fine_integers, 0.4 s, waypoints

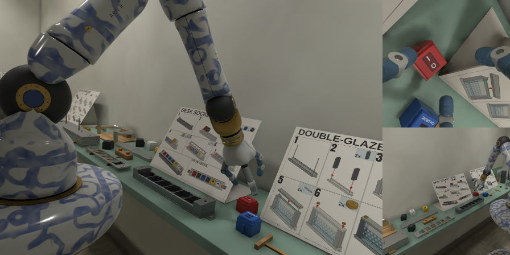R 582 -41 100, 56 1 -83, 43 -86 28, 69, tips 0 -43 147, 37 21 147, -37 21 147. Base. Camera 68 -515 338, 53 84 -15, 85 -52 10
58200,-4138,9982,27712,7714,8483,6915,0,-4278,14683,3721,2091,14694,-3659,2116,14655,0,0,0

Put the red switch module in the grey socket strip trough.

60102,-4183,5154,27720,7678,8476,6965,0,-4252,14687,3704,2101,14698,-3685,2139,14660,0,1,0
